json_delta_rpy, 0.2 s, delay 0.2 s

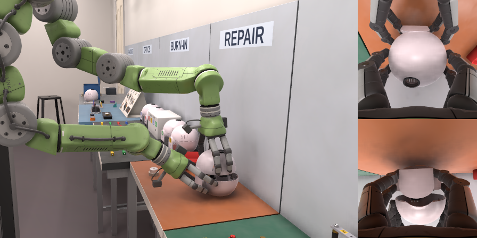R 513 -134 42, 82 2 -57, -2 100 0, 50, tips 18 -35 147, 18 31 145, -18 58 149, -18 -52 147. L 550 -128 97, 14 0 -99, -2 100 0, 107, tips 19 62 148, 18 -61 147, -18 -62 147, -18 62 147. Base. Camera 191 -974 402, 27 94 -19, 96 -27 2

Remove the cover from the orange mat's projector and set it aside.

{"right": {"grip": 0.28}, "left": {"position": {"x": -0.1, "y": 0.3, "z": 15.9}, "grip": 0.74}}
